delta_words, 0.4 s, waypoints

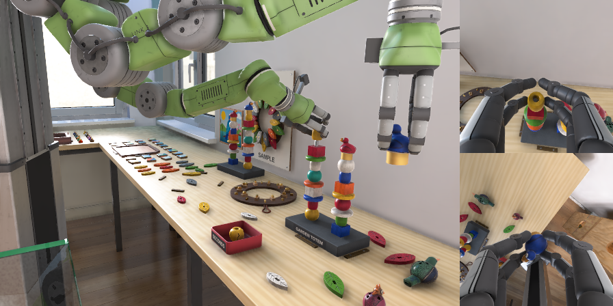R 230 83 457, 0 100 0, -42 0 -91, 17, tips 19 -15 144, 18 18 145, -18 13 144, -18 -17 145. L 246 134 930, 71 50 49, 56 0 -83, 2, tips 18 10 143, 18 -8 142, -18 -20 146, -18 20 146. Base. Camera 1191, 0 22 98, 100 -1 0

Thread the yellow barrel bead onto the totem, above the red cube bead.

R right 0 close 15t499506498i501482493m501495499r501515494 L down 18 tipaway 0 open 27t500515503i500483504m500495500r500506500 B500500500
